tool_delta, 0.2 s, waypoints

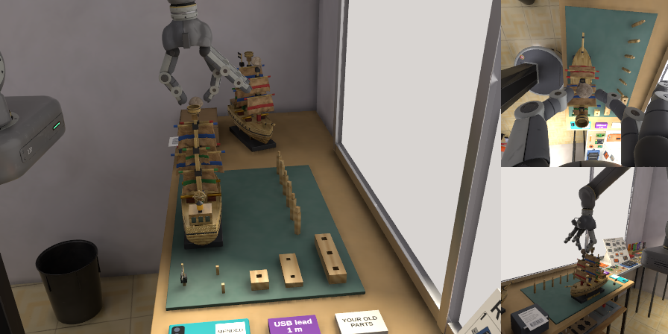R -144 343 1125, 5 100 0, 100 -5 8, 37, tips 0 -31 176, 30 123 159, 0 29 178, -30 123 159. Base. Camera 668, -1 43 90, 100 3 0

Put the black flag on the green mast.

R496501469500499512497t500503500i500502499m500497500r500502498
